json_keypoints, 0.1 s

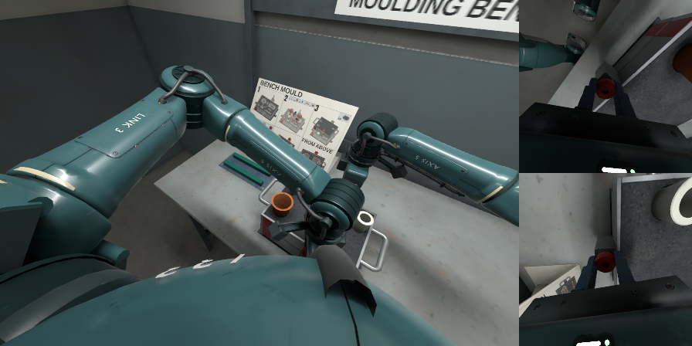R 507 -104 137, -1 0 -100, -99 14 1, 31. L 284 -33 137, 0 0 -100, 98 18 0, 30. Base. Camera 104 26 582, 63 22 -74, 33 -95 0
{"right": {"points": [507.9, -103.9, 256.8, 532.1, -107.9, 136.6, 481.8, -100.8, 137.0]}, "left": {"points": [283.7, -33.3, 257.4, 308.4, -28.2, 137.4, 259.1, -37.5, 137.4]}, "base": [0.0, 0.0, 0.000]}

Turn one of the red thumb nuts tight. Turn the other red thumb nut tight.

{"right": {"points": [508.7, -105.0, 256.8, 517.9, -107.2, 136.8, 497.2, -103.5, 136.9]}, "left": {"points": [282.9, -34.6, 257.4, 292.9, -32.7, 137.5, 273.1, -35.7, 137.4]}, "base": [0.0, -0.1, 0.000]}
